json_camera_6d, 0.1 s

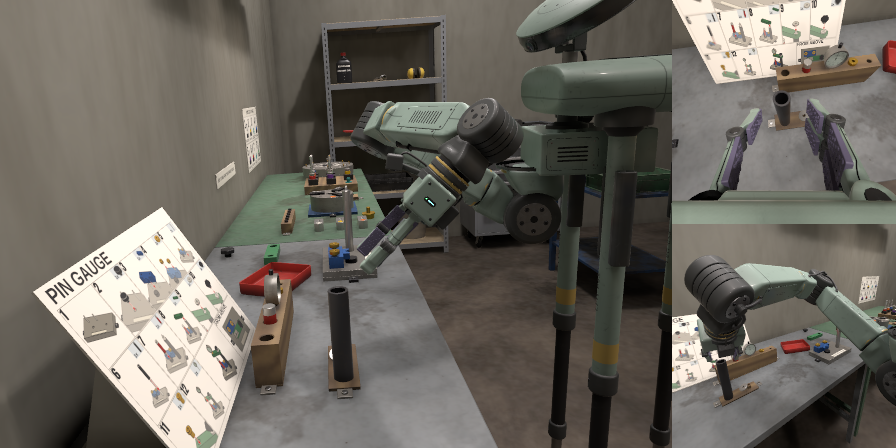R 56 48 769, -65 73 23, 12 -20 97, 56. Base. Camera 446, -7 -97 -25
{"arm": {"position": [0.056, 0.048, 0.769], "rotation": [-0.752, -0.657, -0.046, 0.119, -0.204, 0.972], "gripper": 0.056}, "base": [0.000, 0.000, 0.000]}

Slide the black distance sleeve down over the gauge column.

{"arm": {"position": [0.046, 0.092, 0.776], "rotation": [-0.746, -0.657, -0.108, 0.068, -0.237, 0.969], "gripper": 0.056}, "base": [0.000, 0.000, 0.000]}
